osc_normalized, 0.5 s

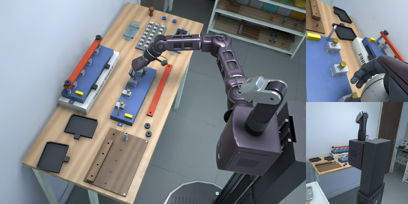R 485 -392 104, 1 3 -100, 88 48 3, 24, tips 13 21 105, 20 58 106, 5 58 105, -9 33 55, -18 33 50. Base. Camera 381 614 1284, 1 -59 -80, -99 -13 8

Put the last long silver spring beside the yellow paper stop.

[0.020, 0.745, -0.044, -0.022, 0.011, -0.028, 0.39, 0.000, 0.000, 0.000, 0.000, 0.000, 0.000, 0.000, 0.000, 0.000, 0.000, 0.000, 0.000, 0.000, 0.000, 0.000, 0.000, 0.000, 0.000]
